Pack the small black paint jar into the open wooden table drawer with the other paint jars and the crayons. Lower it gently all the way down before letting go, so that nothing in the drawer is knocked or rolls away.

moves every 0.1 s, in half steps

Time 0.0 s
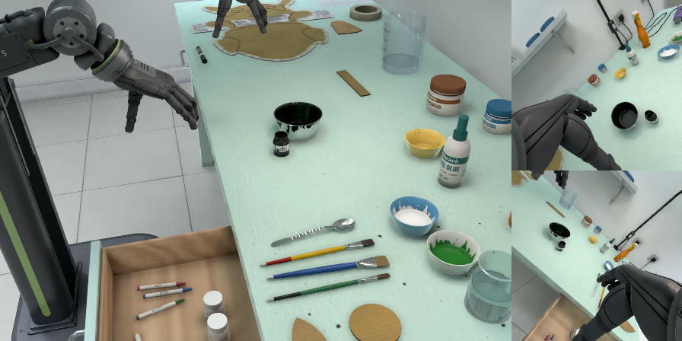C536 R458603429500600500598500521081t513490603i518589604m503590605r489590602l476588586e364569407 L488596508500600500402500479080t513510603i518411604m503410605r489410602l476412586e455511567

R498498501 L498498501
R501502504t500504501i500498501m500499500r500497500l500498501 L497498503
R505506512t500517504i500491503m500495501r500495500l500496502 L496498507e500510515
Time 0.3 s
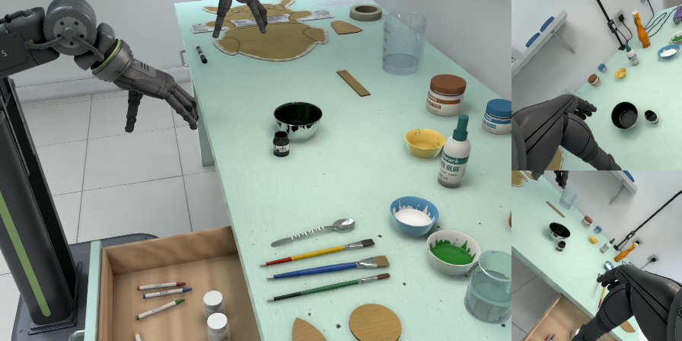C536 R458603429500600500598500521081t513490603i518589604m503590605r489590602l476588586e364569407 L488596508500600500402500479080t513510603i518411604m503410605r489410602l476412586e455511567

R518516525500502500500t500504501i500495501m500495500l500497502 L492496516
R532528542500506500500t500503501i500499500m500499500r500496500l500497502 L489496524
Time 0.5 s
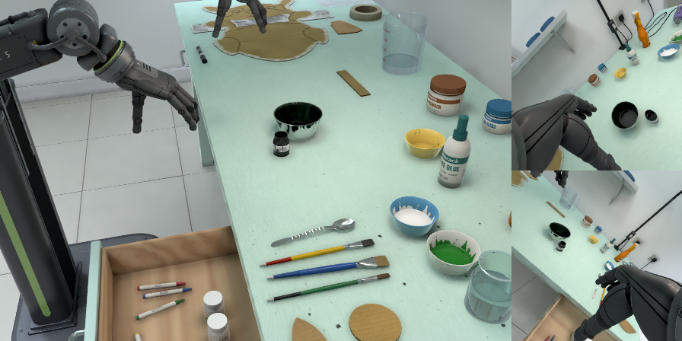C536 R459604430500600500598500521075t512498606i518584606m503587606r490586602l476585587e365570407 L488595509500600500402500479080t513510603i518411604m503410605r489410602l476412586e455512568

R548540560500510500500t500510501i500497501m500499500r500497500 L485494531
R562548579500514500500t500499499i500499500m500498500l501500500 L484494537
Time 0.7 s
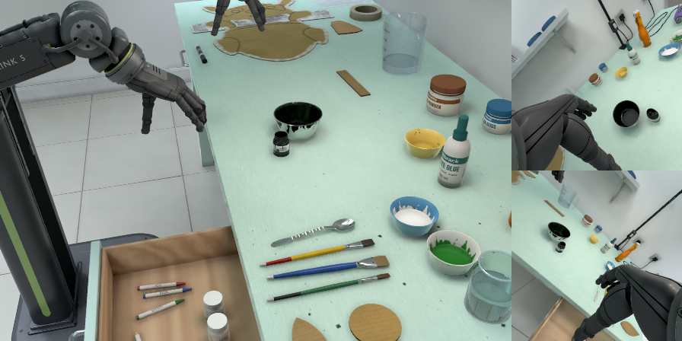C536 R462607434499600500598501518073t512500606i518584606m503586606r490583602l476583588e369574408 L487595511500600500402500479080t513510603i518411604m503410605r489410602l476412586e454512571

R571552589501518498500t500498499i500496500m500496500r500495500l500497502 L483492541
R578552597501520498500t500495498i500500499m500496500l500496502 L482492545
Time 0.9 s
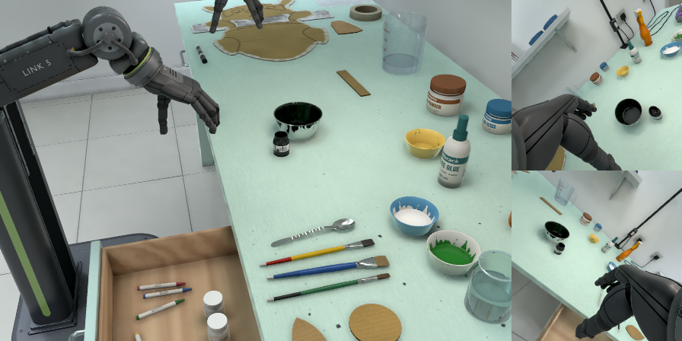C536 R468611440499600500599501514069t512500605i518579607m503584606r490582602l477583588e376580411 L486595514500600500402500479080t513510603i518411604m503410605r489410602l476412586e454511574

R581550602499524498500t500500499i500497498m500496500r500495500 L480492542
R582546605499526498500t500502500i500498498m500496500r500497500l500497501 L481494540
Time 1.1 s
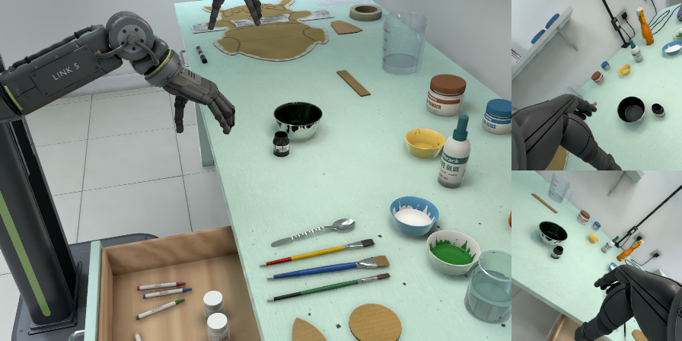C536 R474616448499600500600501508068t513499605i518578607m503581606r490578602l476580590e384587417 L485594517500600500402500479080t513510603i518411604m503410605r489410602l476412586e453510577

R582544605501526498500t500504500m500496500 L485494533e491486527
R582542605501526498500i500501499m500496500r500499500 L489496526
